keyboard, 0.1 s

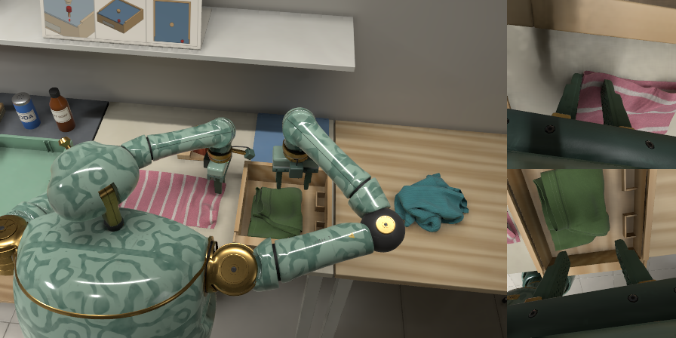R 116 1021 810, 0 100 0, 100 0 -2, 59. L -82 1199 942, -3 99 -9, -21 -10 -97, 26. Base. Camera 1213, 1 77 64, 100 -2 0

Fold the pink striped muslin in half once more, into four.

L> s1 k1 x4
